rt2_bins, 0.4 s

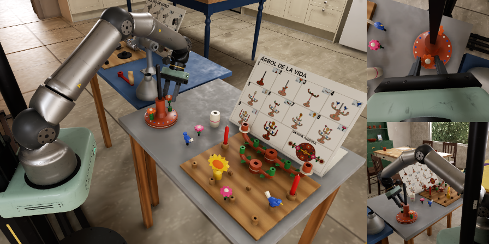R 432 353 887, -31 -42 -85, -80 60 0, 35. Base. Camera 372 -649 1514, 9 79 -60, 99 -12 -1

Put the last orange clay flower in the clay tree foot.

0 128 128 124 126 128 128 184 128 128 128
